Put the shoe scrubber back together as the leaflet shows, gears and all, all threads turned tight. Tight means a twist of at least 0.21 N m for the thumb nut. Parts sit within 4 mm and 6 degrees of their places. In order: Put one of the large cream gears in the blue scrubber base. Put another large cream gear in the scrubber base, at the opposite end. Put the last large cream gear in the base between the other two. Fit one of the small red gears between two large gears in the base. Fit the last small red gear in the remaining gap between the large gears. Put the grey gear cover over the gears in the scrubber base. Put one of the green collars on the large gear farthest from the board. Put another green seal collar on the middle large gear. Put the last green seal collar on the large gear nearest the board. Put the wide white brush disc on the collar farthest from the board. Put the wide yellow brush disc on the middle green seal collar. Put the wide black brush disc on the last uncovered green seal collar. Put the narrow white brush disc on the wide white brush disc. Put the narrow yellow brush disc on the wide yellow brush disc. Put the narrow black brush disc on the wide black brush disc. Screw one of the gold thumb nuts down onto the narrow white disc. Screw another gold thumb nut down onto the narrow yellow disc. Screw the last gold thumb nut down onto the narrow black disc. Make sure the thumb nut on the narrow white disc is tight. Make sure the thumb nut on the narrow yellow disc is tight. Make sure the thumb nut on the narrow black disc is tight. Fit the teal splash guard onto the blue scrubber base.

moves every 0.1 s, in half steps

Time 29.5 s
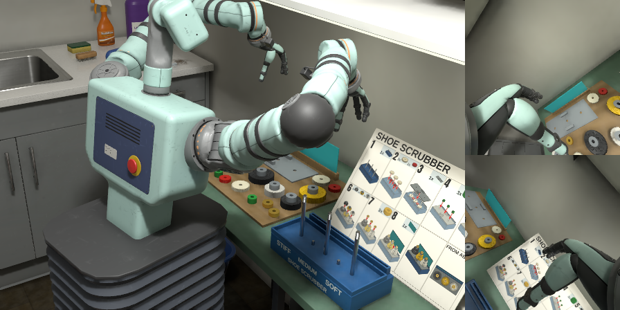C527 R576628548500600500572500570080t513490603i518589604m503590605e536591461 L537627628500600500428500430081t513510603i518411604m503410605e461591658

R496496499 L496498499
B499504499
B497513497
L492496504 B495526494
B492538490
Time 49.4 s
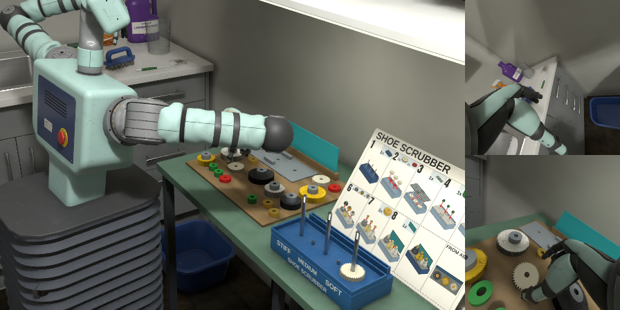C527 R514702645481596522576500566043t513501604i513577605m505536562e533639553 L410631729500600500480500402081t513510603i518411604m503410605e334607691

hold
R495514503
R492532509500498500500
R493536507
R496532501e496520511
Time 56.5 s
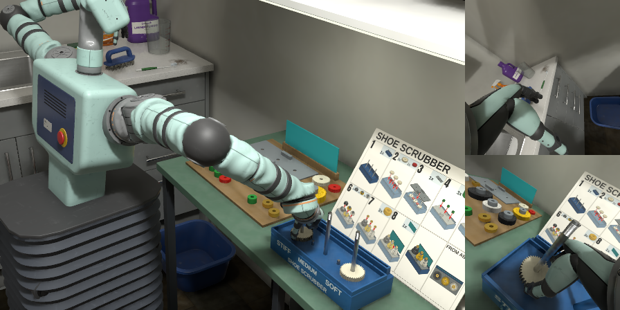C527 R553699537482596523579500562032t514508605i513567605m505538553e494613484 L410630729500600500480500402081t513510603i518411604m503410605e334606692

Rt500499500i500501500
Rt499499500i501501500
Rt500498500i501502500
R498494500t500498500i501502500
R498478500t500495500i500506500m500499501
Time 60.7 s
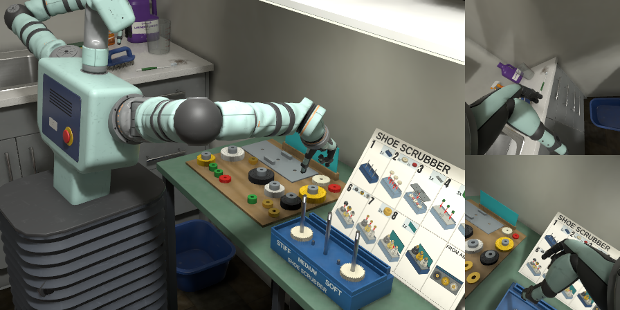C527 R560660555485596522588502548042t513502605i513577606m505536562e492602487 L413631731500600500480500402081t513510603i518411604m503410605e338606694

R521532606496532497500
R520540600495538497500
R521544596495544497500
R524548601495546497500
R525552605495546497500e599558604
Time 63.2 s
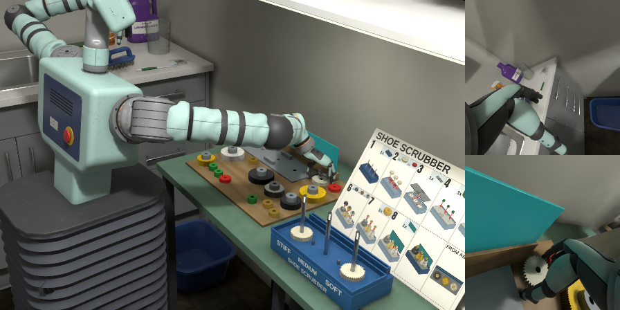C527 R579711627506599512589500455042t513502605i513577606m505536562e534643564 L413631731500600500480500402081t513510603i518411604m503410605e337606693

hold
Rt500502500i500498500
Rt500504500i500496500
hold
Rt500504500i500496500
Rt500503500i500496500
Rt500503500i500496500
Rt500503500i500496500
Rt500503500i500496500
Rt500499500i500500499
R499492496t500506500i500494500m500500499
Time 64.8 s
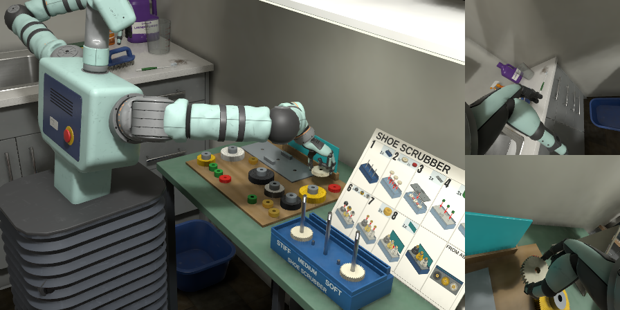C527 R576697618507599513589499455030t513509605i514567605m505536558e536633552 L413631732500600500480500402081t513510603i518411604m503410605e337606693

R469426392m500500497
R468430389i501482497
R469432392
R470432390m500500498
R472436386497502504500
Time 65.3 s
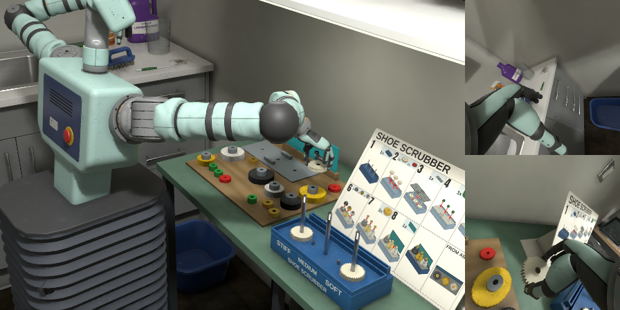C527 R568678589507599513589499455030t513509604i513567605m505536555e530618521 L413631731500600500480500402081t513510603i518411604m503410605e337606693

R475440383
R479448383500496502500m500501499
R485460397500478502500
R490470412498460502500
R494478421498454502500
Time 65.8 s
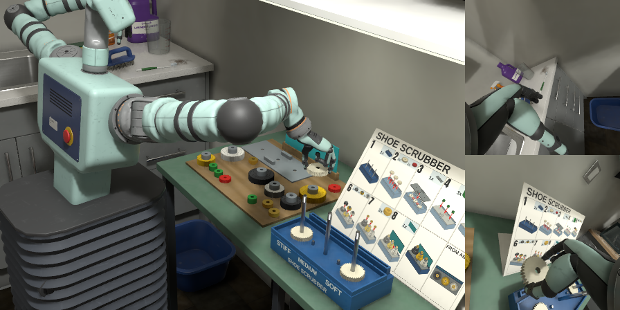C527 R563666560504599513595500470031t513509604i513567605m505537553e507606495 L413630731500600500480500402081t513510603i518411604m503410605e337606693

R497484424500452502500e407480444
R501486425500450500500
R501490425500450500500
R503494425500450500500
R505496426500450500500
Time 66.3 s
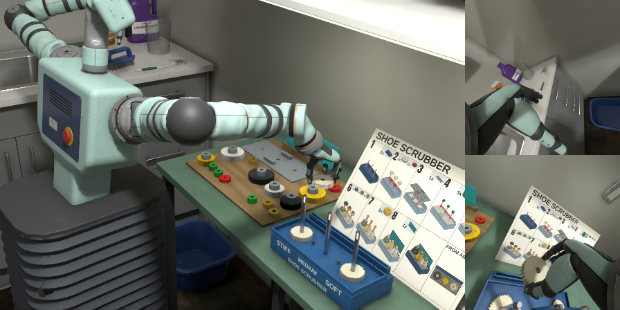C527 R563664539497599513599501517031t513509604i513567605m505537553e485602484 L413630731500600500480500402081t513510603i518411604m503410605e337606693

R507496428500450500500
R506498430500450500500
R503502437500452500500e495540485
R502506451500458498500e504538491
R501514465500472498500
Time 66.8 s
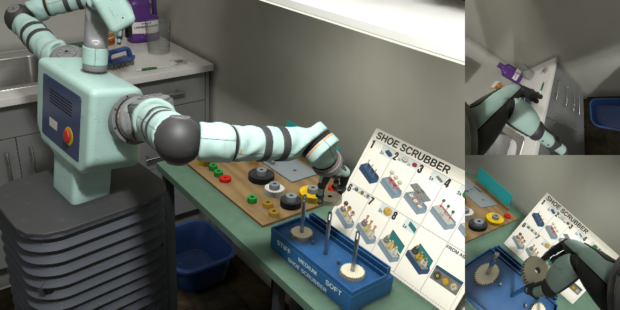C527 R564664523492599512584500554031t513509604i513567605m505537553e481611480 L413630731500600500480500402081t513510603i518411604m503410605e338606694

R499522477498488500500
R498514489
hold
hold
hold
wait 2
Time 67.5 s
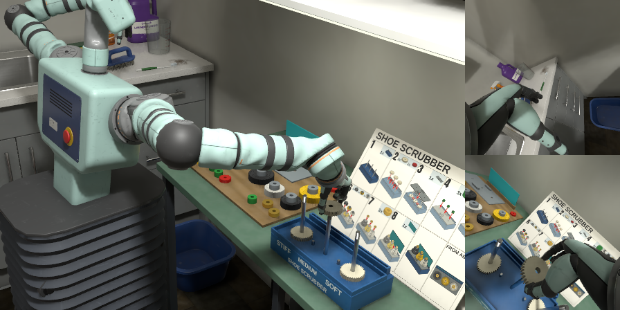C527 R565668519492599511579500562031t513509604i513567605m505537553e482612480 L413630731500600500480500402081t513510603i518411604m503410605e338606694

hold
L498498500
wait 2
R498500500t501518498i501483497m500501499
R498504502t502515499i501485498
R498508502t502514499i501486498
R498510500t501513499i501488499
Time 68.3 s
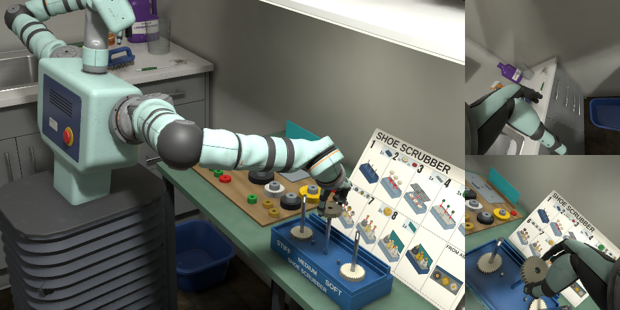C527 R565670519492599511579500562032t514508605i513567605m505538552e482612480 L413630731500600500480500402081t513510603i518411604m503410605e338606694

R498514500500504500500t500513499
R498518500502508500500t500512499i501489499
R498514498507510506500
R499508496512510509500t500511499
R501506496516510510500i501489499
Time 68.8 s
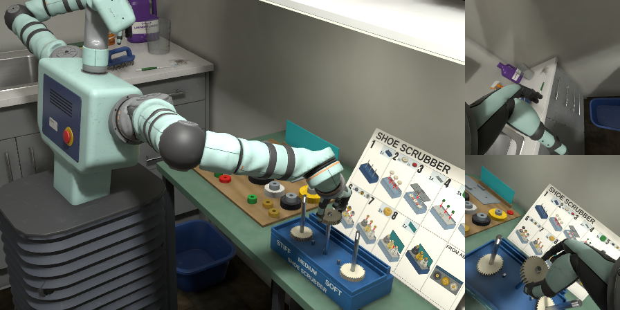C527 R565674519488598518583500555032t514509605i513568605m505538552e483613480 L413630731500600500480500402081t513510603i518411604m503410605e338606694

R500506498516510510500
R498516498509508506500
R496530499504508503500
R496550499502510500500
R498566500500510498500t500510499
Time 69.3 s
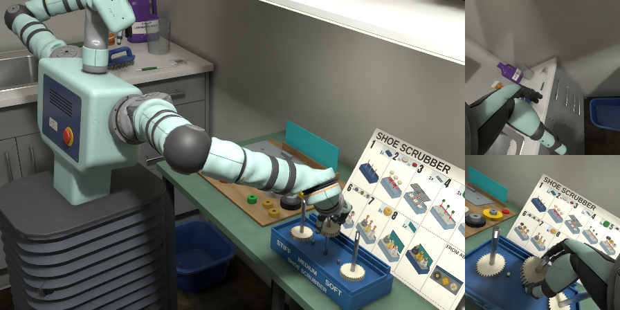C527 R565684519486596526588500547032t513509605i513568605m505538552e485615480 L413630731500600500480500402081t513510603i518411604m503410605e338606694

R498570500498510500500
R496566497498510500500
R496550497500510498500
R498530500500510498500
R498516500
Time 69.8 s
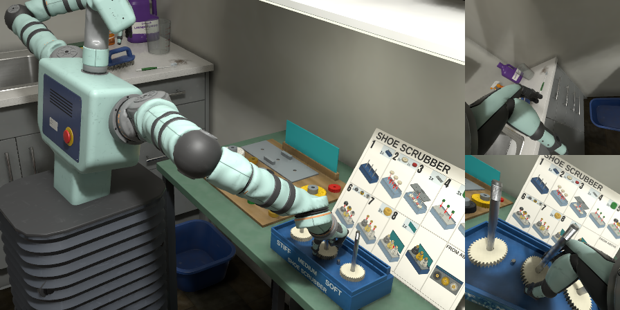C527 R565699519489596527592500539032t513508604i513568606m505538552e490618482 L413630731500600500480500402081t513510603i518411604m503410605e338606694

R498506500
R498500500
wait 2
Rt500508500i501492499
Rt500503500i500497500
Rt500499500i500501500
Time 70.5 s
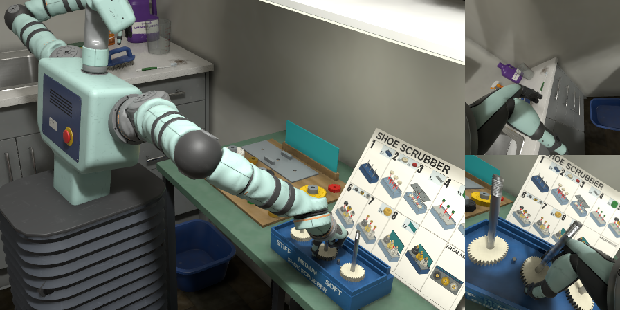C527 R565699519489596527592500539032t513508604i513568605m505538552e490618482 L413631731500600500480500402081t513510603i518411604m503410605e338606694

Rt500499500i500501500
Rt500498500i500502500
R498494498t500497500i500502500
R498476498t500494500i500506500m500499501
R498452500t500495500i500506500m500499505
